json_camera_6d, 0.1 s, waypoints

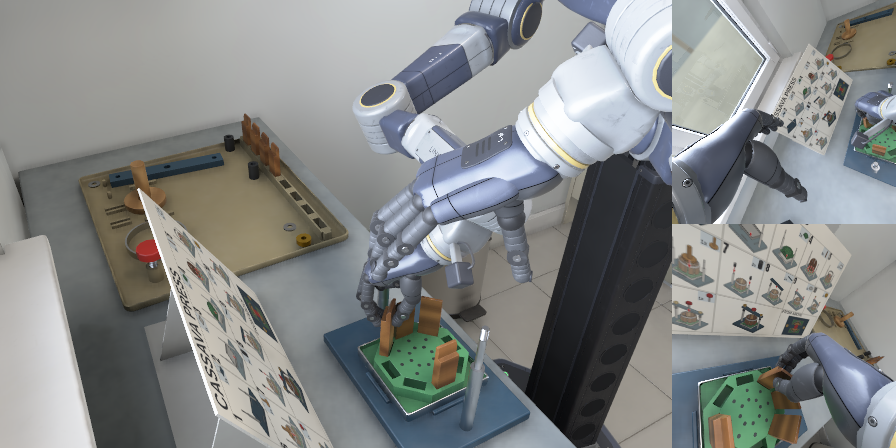R 75 131 852, -1 81 59, -97 -15 19, 9, tips 16 36 124, 23 60 125, 6 59 125, -10 43 56, -22 42 51. L 102 32 522, 1 81 59, 97 13 -19, 96, tips 15 12 123, 21 -106 124, 4 -106 125, -13 -107 122, -28 -104 102. Base. Camera 725, -1 -81 -59
{"right": {"position": [0.075, 0.131, 0.852], "rotation": [-0.245, 0.574, -0.782, -0.969, -0.150, 0.194], "gripper": 0.009, "thumb": [0.016, 0.036, 0.124], "index": [0.023, 0.060, 0.125], "middle": [0.006, 0.059, 0.125], "ring": [-0.010, 0.043, 0.056], "little": [-0.022, 0.042, 0.051]}, "left": {"position": [0.102, 0.032, 0.522], "rotation": [0.225, -0.574, 0.787, 0.974, 0.126, -0.186], "gripper": 0.096, "thumb": [0.015, 0.012, 0.123], "index": [0.021, -0.106, 0.124], "middle": [0.004, -0.106, 0.125], "ring": [-0.013, -0.107, 0.122], "little": [-0.028, -0.104, 0.102]}, "base": [0.000, 0.000, 0.000]}

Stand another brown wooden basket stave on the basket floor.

{"right": {"position": [0.074, 0.140, 0.858], "rotation": [-0.249, 0.572, -0.782, -0.968, -0.153, 0.197], "gripper": 0.000, "thumb": [0.017, 0.051, 0.119], "index": [0.022, 0.052, 0.122], "middle": [0.005, 0.051, 0.122], "ring": [-0.011, 0.044, 0.055], "little": [-0.021, 0.042, 0.050]}, "left": {"position": [0.102, 0.032, 0.522], "rotation": [0.225, -0.576, 0.786, 0.974, 0.133, -0.181], "gripper": 0.096, "thumb": [0.015, 0.012, 0.123], "index": [0.021, -0.106, 0.124], "middle": [0.004, -0.106, 0.125], "ring": [-0.013, -0.107, 0.122], "little": [-0.028, -0.104, 0.102]}, "base": [0.000, 0.000, 0.000]}
